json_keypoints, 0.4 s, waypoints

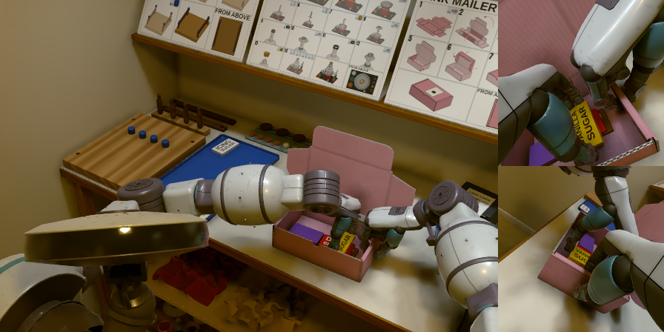R 819 -178 867, 0 15 -99, -2 99 15, 0, tips 21 51 154, 24 76 154, 9 56 78. L 820 -88 867, 0 0 -100, -100 -3 0, 80, tips 22 -6 153, 30 -106 155, 5 -106 155. Base. Camera -223 -468 1852, 69 44 -57, 54 -84 0
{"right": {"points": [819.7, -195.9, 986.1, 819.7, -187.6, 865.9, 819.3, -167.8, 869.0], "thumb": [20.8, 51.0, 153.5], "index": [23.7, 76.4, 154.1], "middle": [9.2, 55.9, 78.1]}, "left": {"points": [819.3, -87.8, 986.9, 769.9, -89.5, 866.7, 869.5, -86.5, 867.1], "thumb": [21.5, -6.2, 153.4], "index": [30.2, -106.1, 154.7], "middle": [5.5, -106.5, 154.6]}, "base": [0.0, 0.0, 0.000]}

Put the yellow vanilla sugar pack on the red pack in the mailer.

{"right": {"points": [820.1, -195.8, 984.9, 820.0, -187.7, 864.7, 819.6, -167.5, 867.8], "thumb": [21.5, 58.1, 151.4], "index": [24.7, 68.6, 151.9], "middle": [9.2, 55.9, 78.2]}, "left": {"points": [817.4, -87.7, 1004.6, 766.6, -89.4, 884.6, 868.2, -86.5, 884.5], "thumb": [21.5, -5.0, 153.4], "index": [30.2, -106.7, 155.2], "middle": [5.5, -107.6, 154.7]}}
